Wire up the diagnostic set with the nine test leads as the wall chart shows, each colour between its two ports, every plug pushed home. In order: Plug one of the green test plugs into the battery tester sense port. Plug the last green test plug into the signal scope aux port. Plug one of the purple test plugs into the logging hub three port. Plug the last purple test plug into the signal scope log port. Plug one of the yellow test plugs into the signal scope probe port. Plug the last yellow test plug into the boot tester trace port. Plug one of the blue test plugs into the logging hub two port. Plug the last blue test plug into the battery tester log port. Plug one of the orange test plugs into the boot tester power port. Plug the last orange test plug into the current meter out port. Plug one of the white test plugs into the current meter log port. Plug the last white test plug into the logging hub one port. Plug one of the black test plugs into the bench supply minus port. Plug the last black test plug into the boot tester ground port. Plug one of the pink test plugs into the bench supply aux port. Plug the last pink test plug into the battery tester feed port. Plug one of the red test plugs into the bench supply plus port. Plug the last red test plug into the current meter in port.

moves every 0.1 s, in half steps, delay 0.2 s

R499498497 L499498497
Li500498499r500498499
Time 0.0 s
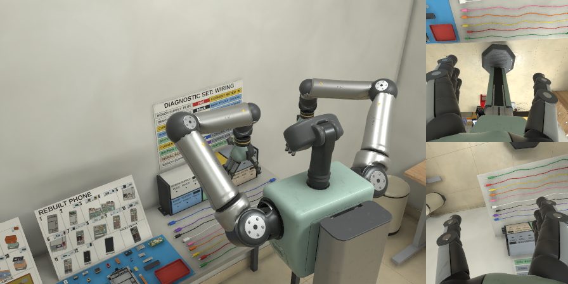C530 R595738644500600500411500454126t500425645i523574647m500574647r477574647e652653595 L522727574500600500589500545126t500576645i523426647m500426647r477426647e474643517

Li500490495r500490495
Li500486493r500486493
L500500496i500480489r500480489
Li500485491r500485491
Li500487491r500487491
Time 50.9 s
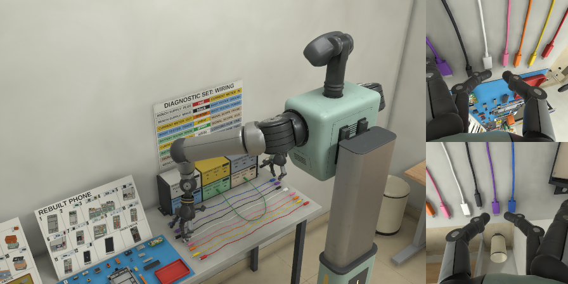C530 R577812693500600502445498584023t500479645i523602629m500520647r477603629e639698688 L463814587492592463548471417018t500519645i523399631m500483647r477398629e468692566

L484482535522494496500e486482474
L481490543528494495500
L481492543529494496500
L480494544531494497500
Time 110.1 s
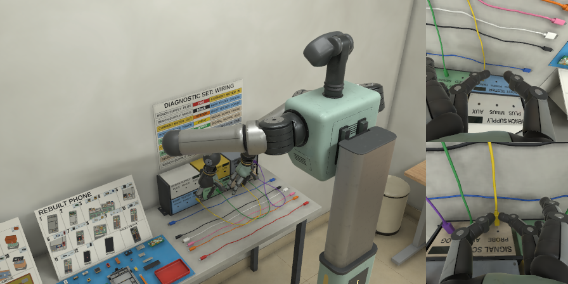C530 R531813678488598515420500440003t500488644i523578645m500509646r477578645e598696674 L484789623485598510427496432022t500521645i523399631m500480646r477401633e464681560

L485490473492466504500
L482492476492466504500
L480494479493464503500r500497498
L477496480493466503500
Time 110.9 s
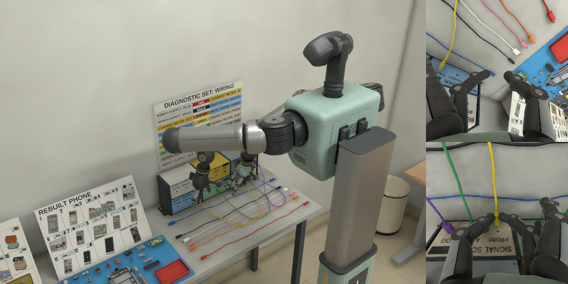C530 R531813678488598516420500440003t500488644i523578645m500509646r477578645e598696674 L475786611480597489472484405023t500521645i523397629m500480647r477398630e464678562

L475500483493466503500e505494521
L474504485493466503500
L472508484493466503500
L472514484494466505500
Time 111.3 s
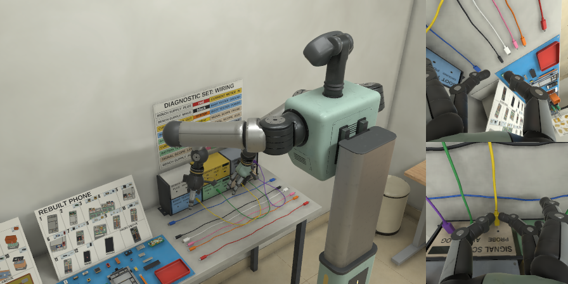C530 R531813678488598516420500440003t500488644i523578645m500509646r477578645e598696674 L468787607482596478502478402023t500521645i523397629m500480647r477397629e465675566

L470520484494466505500
L469532486493466503500
L465546488493466503500
L465558491495470504500
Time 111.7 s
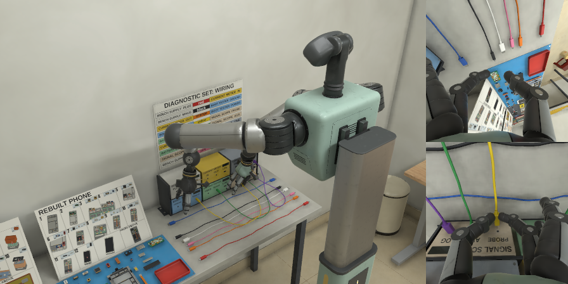C530 R531813678488598516420500440003t500488644i523578645m500509646r477578645e598696674 L461792604486594469528473408023t500521645i523397629m500480647r477397629e466679569

L468562493497476505500
L476554496498482503500
L483540496498488503500
L492520497
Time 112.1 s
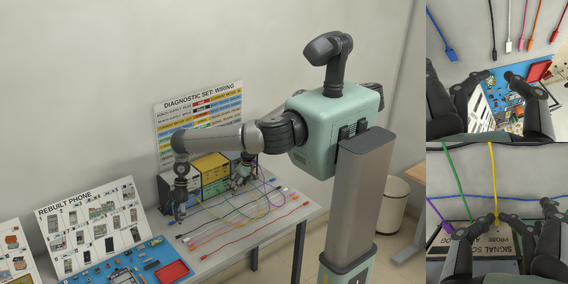C530 R531813678488598515420500440003t500488644i523578645m500509646r477578645e598696674 L454804602491593463544471415023t500521645i523397629m500480647r477397629e470687574

L498504499502498501500
hold
hold
R499500504t500525486m500464476
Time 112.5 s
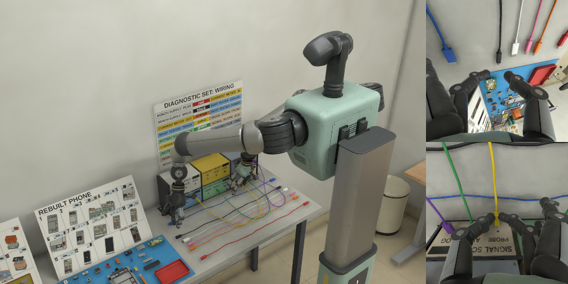C530 R531813678488598516420500440003t500488644i523578645m500509646r477578645e598696674 L452808602492592463548471417023t500521645i523397629m500480647r477397629e473692576

R497500508499500502500t500527484m500461473
R494498508t500528483m500461472
R496498509499500502500
R495498507
